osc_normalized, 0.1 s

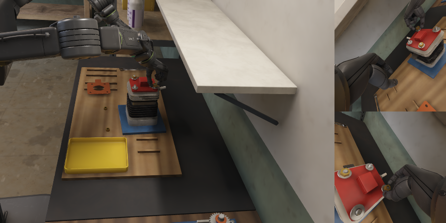R 610 -43 198, 0 0 -100, 91 41 0, 11, tips 12 23 105, 13 56 105, 5 37 63, -8 34 55, -18 33 50. L 516 174 249, 0 0 -100, -97 26 0, 10, tips 12 -23 105, 12 -56 106, 5 -36 62, -8 -34 56, -18 -33 50. Base. Camera 370 -1063 751, 24 81 -54, 97 -22 10

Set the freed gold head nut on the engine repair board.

[0.000, 0.000, 0.000, 0.000, 0.000, 0.000, 0.76, 0.000, 0.000, 0.000, 0.000, 0.000, 0.000, 0.000, 0.000, 0.000, 0.000, 0.000, 0.000, 0.000, 0.000, 0.000, 0.000, 0.000, 0.000, 0.000, 0.000, 0.000, 0.74, 0.000, 0.000, 0.000, 0.000, 0.000, 0.000, 0.000, 0.000, 0.000, 0.000, 0.000, 0.000, 0.000, 0.000, 0.000, 0.000, 0.000, 0.000]
